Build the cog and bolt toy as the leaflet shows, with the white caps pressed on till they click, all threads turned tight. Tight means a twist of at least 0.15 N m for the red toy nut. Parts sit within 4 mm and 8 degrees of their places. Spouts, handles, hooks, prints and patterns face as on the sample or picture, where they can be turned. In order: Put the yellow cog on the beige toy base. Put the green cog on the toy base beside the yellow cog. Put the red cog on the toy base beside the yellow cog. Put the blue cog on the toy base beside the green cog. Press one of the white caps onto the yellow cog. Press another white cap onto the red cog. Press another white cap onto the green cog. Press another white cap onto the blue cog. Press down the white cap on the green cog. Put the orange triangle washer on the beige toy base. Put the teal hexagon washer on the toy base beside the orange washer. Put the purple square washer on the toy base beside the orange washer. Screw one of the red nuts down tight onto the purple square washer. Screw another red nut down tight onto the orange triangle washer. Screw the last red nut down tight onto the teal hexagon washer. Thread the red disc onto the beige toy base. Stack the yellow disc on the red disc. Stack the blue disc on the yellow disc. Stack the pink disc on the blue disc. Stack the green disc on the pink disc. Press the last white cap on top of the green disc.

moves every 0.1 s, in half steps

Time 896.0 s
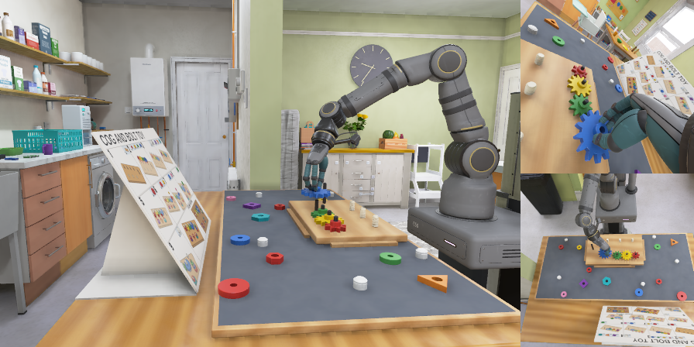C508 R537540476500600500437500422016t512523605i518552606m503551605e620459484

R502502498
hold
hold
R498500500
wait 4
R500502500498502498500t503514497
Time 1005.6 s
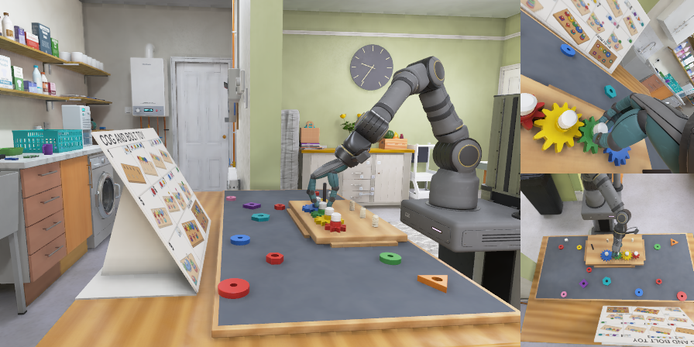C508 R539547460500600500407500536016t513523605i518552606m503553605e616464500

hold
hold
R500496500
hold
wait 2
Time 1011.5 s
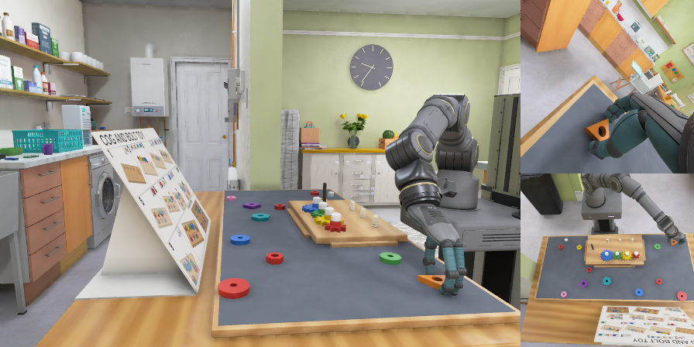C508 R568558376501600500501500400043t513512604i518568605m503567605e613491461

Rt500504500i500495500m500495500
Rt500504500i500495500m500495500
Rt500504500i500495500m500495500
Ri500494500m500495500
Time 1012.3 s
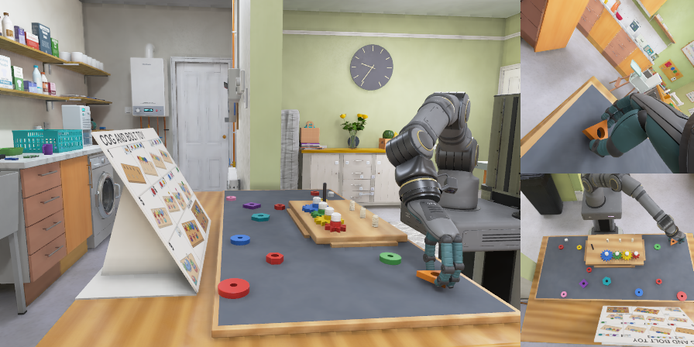C508 R568555377500600500499500400033t513513604i518561606m503556606e614489462

R494446581500516500500t500506499i500496499m500499499e530416551
R491454607500518500500t501510499i500493499m501499499e534412562
R492464619500518500500t501511499i500493499
R491474623500516500500i499494499m501496499
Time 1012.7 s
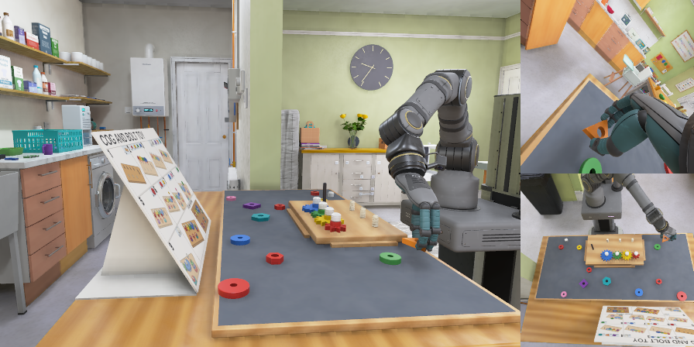C508 R567547394500600499489499401030t513516604i518559605m503557605e619473473

R489478625502516500500i499494499m500495499
R489482625502516500500
R489486625502514500500
R490490627500514500500
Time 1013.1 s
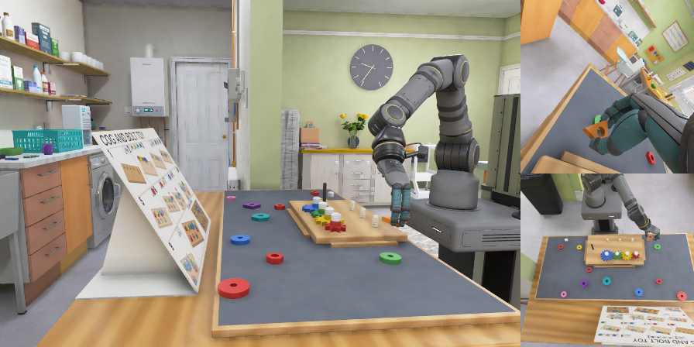C508 R566544416500600499479499402029t513515605i518558605m503556606e624463486

R490492627502514500500
R490496627502516498500
R491498625502516498500
R490502619500518500500
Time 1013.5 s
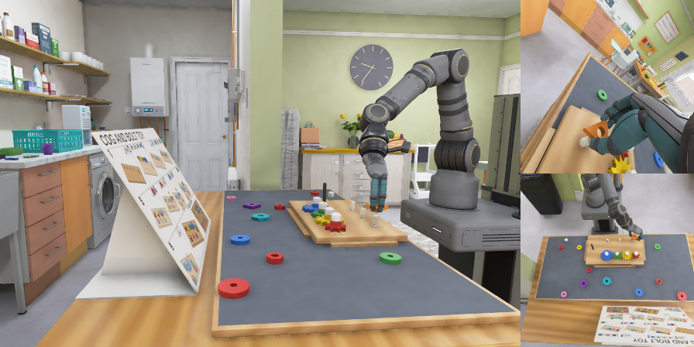C508 R564543439500600499469500405029t513515605i518558605m503556606e630458497

R492504608500518500500
R492508584502516500500t499508499i499496499
R496510554502512500500t499506499i499497499m501497499
R496508528502508500500
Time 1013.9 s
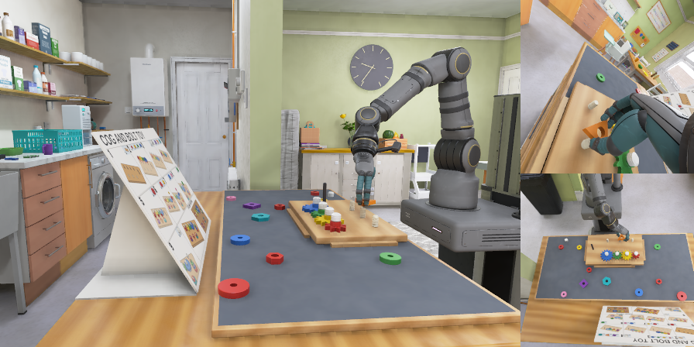C508 R563544455500600500460500408029t513515605i518559605m503556606e634457502

hold
R497502505
R498500502500502500500
hold
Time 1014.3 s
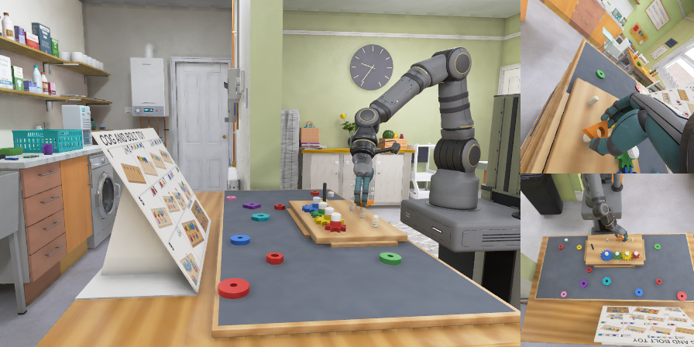C508 R563545456500600500458500409030t513515605i518559605m503556606e634457502

hold
hold
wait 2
R500508500501498504500
R500518500501498506500
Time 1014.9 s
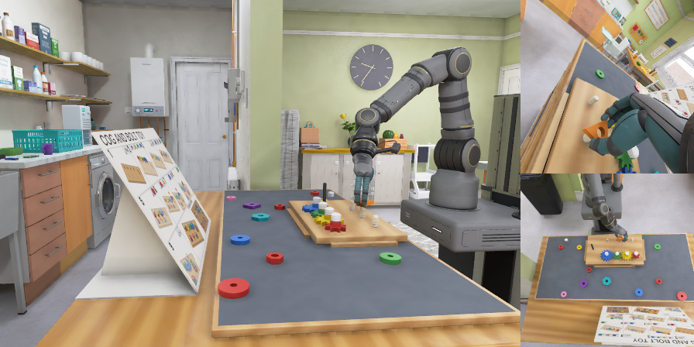C508 R563545456499600500458500409030t513515605i518559605m503556606e634457502

R502528502502498510500
R500532502502500510500
R500532502
R498530502
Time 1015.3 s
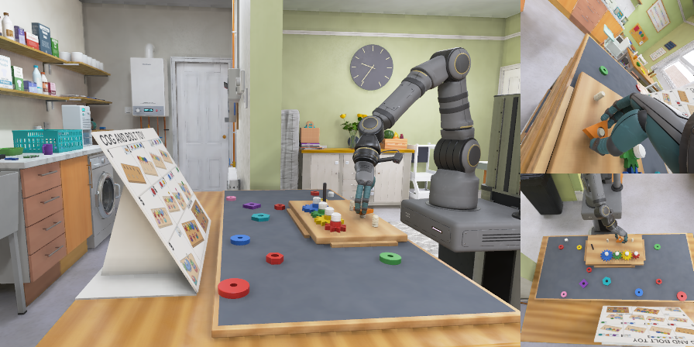C508 R563550456494600501458499409030t513515605i518559605m503556606e633457501

R498520500
R500512500
hold
hold
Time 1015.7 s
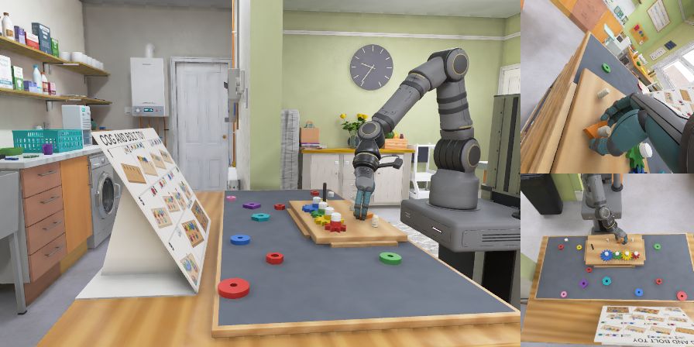C508 R563553456494600501458499409030t513515604i518558605m503556606e632457500

Rt500508499
Rt500509499i500496500m500496499
Rt500510498m500496498
Rt500507499m500497499
Rt500502500i500499500m500499500
R498498500t500499500i499501499m501500500
Rt500498500i499502499m501501500
Rt500498500i500503500m501502500
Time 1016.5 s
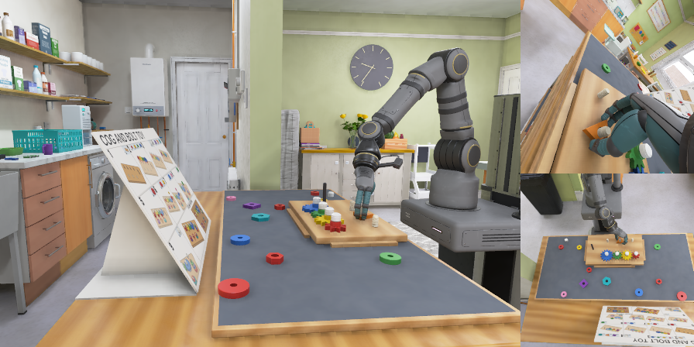C508 R563553456494600501458499409033t512513604i518560605m503557606e632457501

Rt500498500i500503500m500503500
Rt500495500i500506500m500508500
Rt500490500i500512500m500517499
R500496502i500512500
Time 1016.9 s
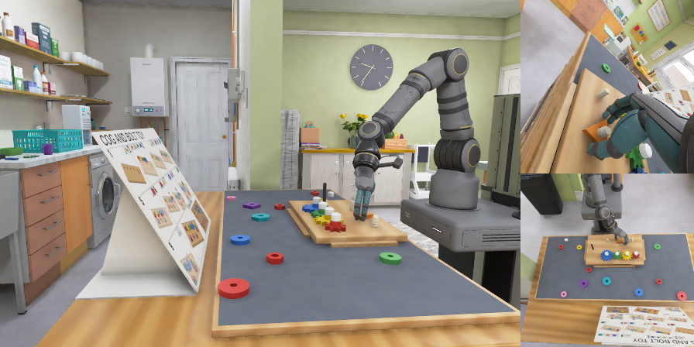C508 R563553456494600501458499409050t512506605i518569605m503569606e632457501

R500480502t500495500i500508500m500509499
R497462503t500499500
R475450508500506500500
R448448514500512500500
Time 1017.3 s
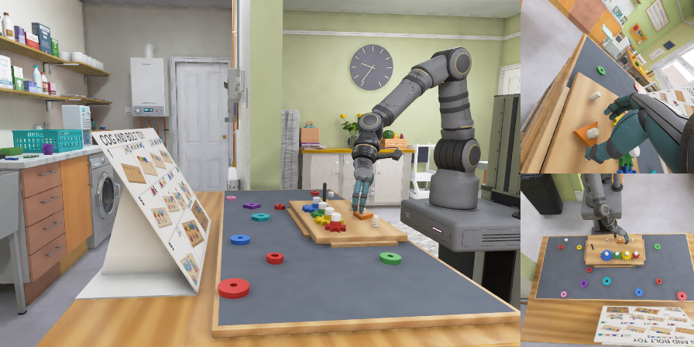C508 R561546457494600502457499410058t512504605i518574605m503575605e634457502

R417460523498516498500
R394472528498516498500
R380486531498516498500e427528469
R376492534500516498500
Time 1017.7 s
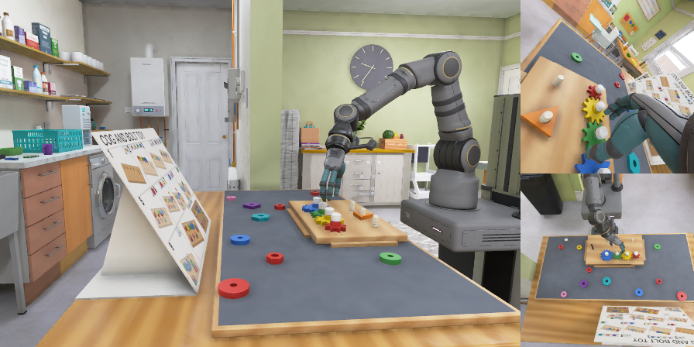C508 R542542461495600501448498415058t512504605i518574605m503575605e626459499

R376498532500514498500
R376502534498514498500
R376508532498514498500
R378514532498516498500
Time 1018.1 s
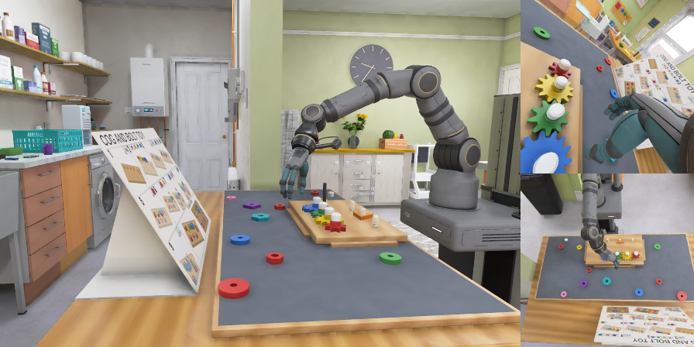C508 R519542467497600501441499420058t512504605i518574605m503575605e610469495

R384522530498516498500
R394528530498516498500
R423532521498514498500
R454530512498512498500
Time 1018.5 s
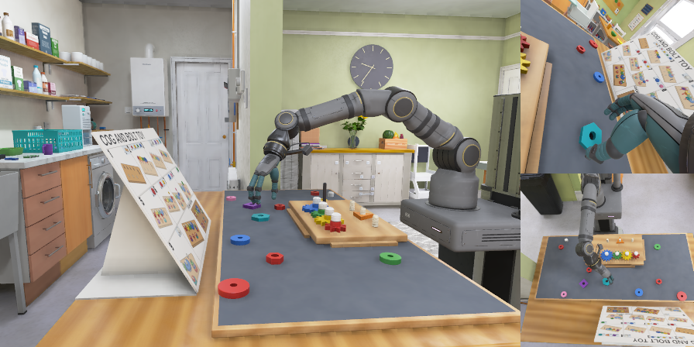C508 R502547472500600500433500425058t512504605i518574605m503575605e595484495

R479520505
R491510504500504500500
hold
hold
R500500500
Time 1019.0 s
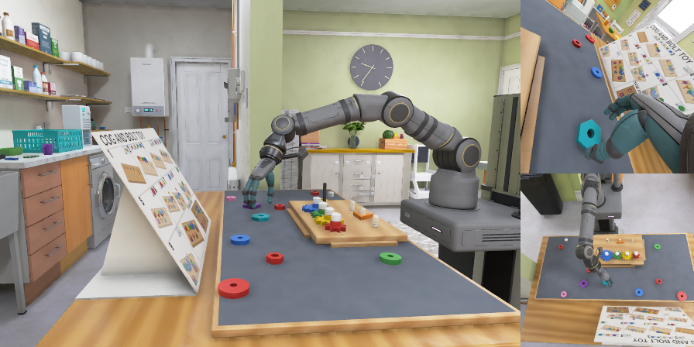C508 R500550472500600500432500427058t512504605i518574605m503575605e593488495

hold
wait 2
R502516502500498500500
R502534500
R502542500500498500500
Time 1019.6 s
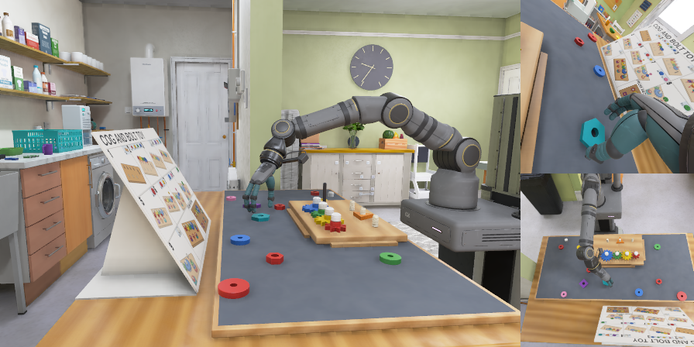C508 R500553472500600500432500427058t512504605i518574605m503575605e592488495

R502536502
R502524502
R500514502
hold
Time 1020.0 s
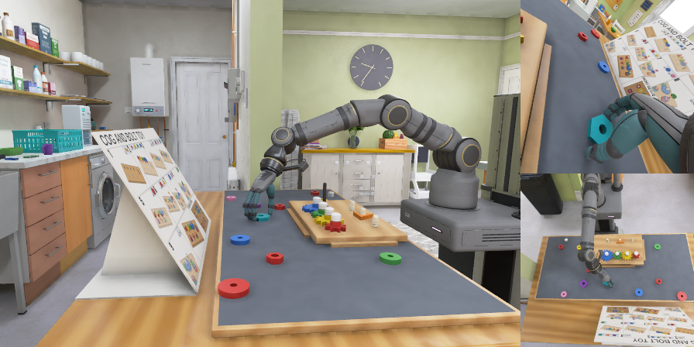C508 R501558472500600500432500426058t512504605i518574605m503575605e592490495

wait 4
R500498500
R502498500
hold
hold
hold
R498502500t501502500i500497500m500497500
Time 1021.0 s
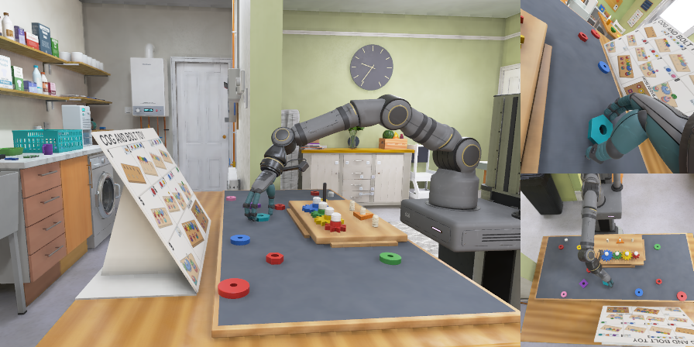C508 R501558472500600500432500426058t512504605i518574605m503575605e592490495

Rt501505500i500494500m500495500
R498502500m500495500
Rt500504500i500495500m500495500
Rt500504500i500495500m500495500
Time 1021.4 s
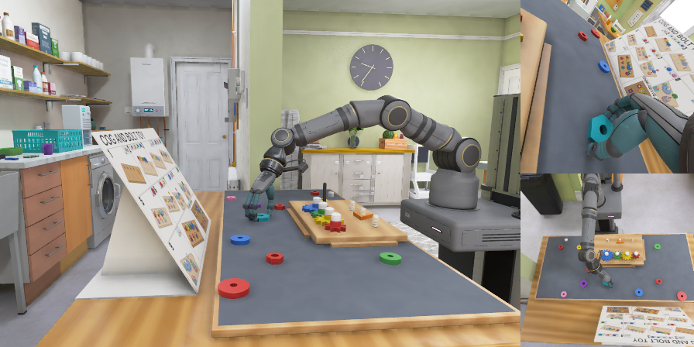C508 R500558472500600500432500426048t513508605i518568605m503569605e591490495

Rt500504500i500495500m500495500
Rt500504500i500495500m500495500
Rt500499500i499500500m500498500
Rt500505500i499498500m500499500
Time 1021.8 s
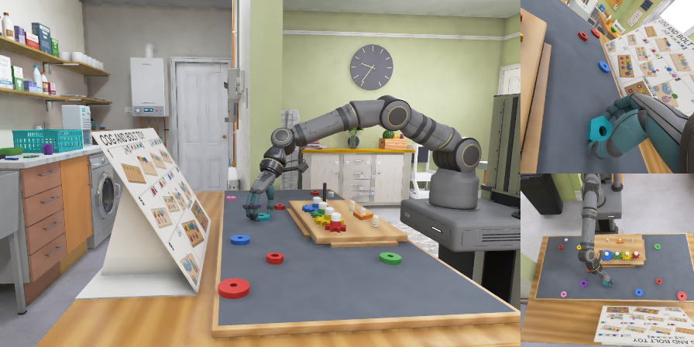C508 R500558472500600500432500426044t513509605i518565605m503565605e591490495

R500496502500498500500t500510499i500495499
R502478502500494500500t500514498i500492499m500498499
R511458502500490500500m500497499
R534436505500480500500t501513498i500491499m500494499
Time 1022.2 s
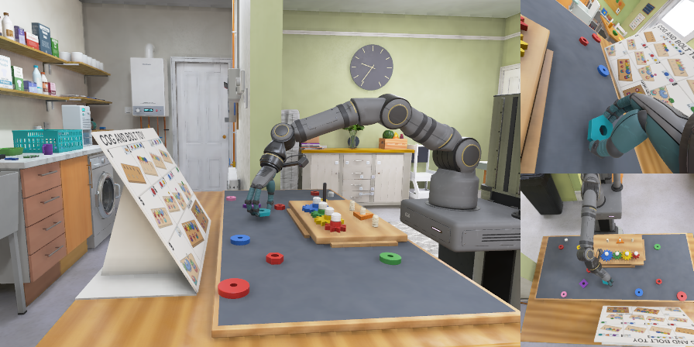C508 R503552472500600500437500422041t513512604i518565605m503566605e593487496

R563430506500470500500e538438506
R592434508500462500500
R608448508500462498500
R619462510500462498500
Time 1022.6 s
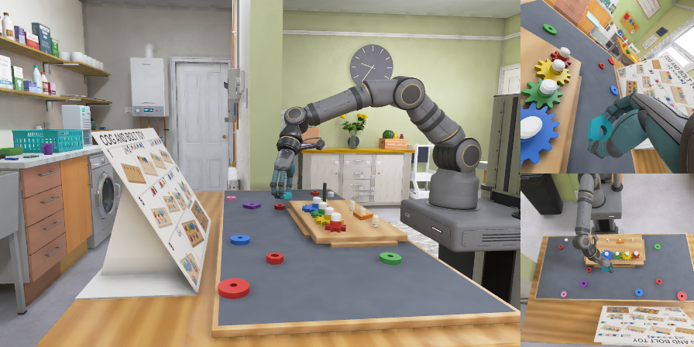C508 R518543473499600500454500411041t513511604i518564605m503565605e601476497

R623474511500464498500
R625484509500464498500
R627492508500464498500
R627498508500462498500
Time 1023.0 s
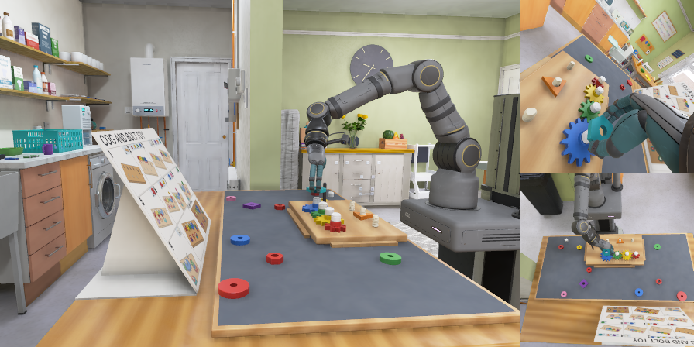C508 R540540474499600500475499403041t513511604i518564605m503565605e615464501

R623506509500460498500
R611514510502460498500
R592522508502462498500
R563522506500470498500
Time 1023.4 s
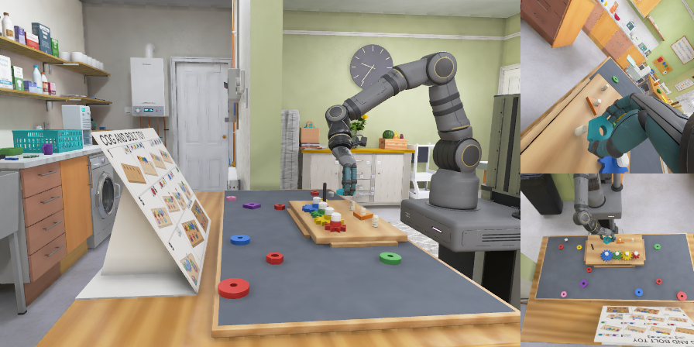C508 R561543476499600500501500400041t513511604i518564605m503565605e626459504

R531518503500478498500
R513512501
hold
R500502502500498500500
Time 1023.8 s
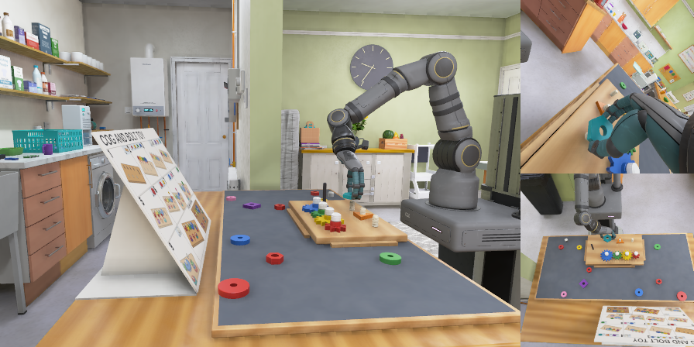C508 R562544476500600500506500400041t513511604i518564605m503565605e625459504

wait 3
R500500500
hold
hold
R500508502
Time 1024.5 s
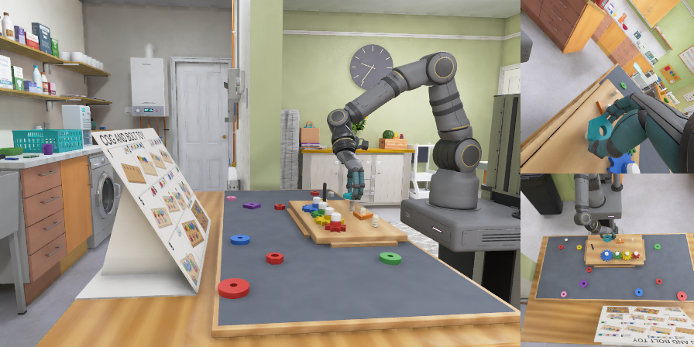C508 R562545476500600500506500400041t513511604i518564605m503565605e625459504

R502518502500502500500
R500526502
R500530502
R500532502
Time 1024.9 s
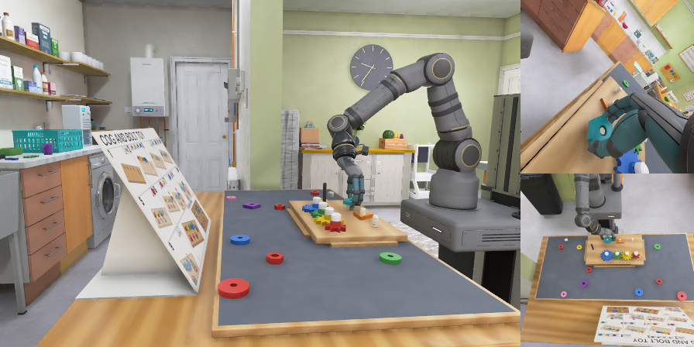C508 R563549476500600500506500400041t513511604i518564605m503565605e624460504

R500530502
R500522500
R498512500
hold
